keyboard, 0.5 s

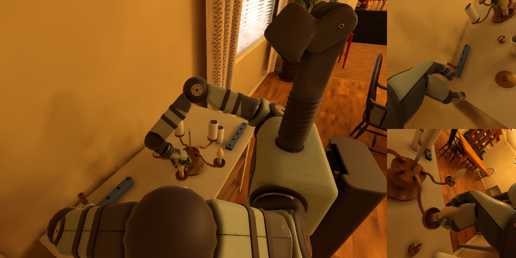R -72 678 634, 1 100 1, 98 -1 21, 29, tips 14 18 104, 20 59 106, 5 59 105, -8 37 46. L -280 553 288, 1 100 -1, 49 -2 -87, 42, tips 13 -12 104, 20 -66 106, 5 -67 106, -8 -34 55. Base. Camera 1642, -1 60 80, 100 2 0

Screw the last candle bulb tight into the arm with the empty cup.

R> r1 k1 q59 z11 thumb -1 -6 0 index 0 6 0 middle 0 7 0 ring 0 -3 8 L> s1
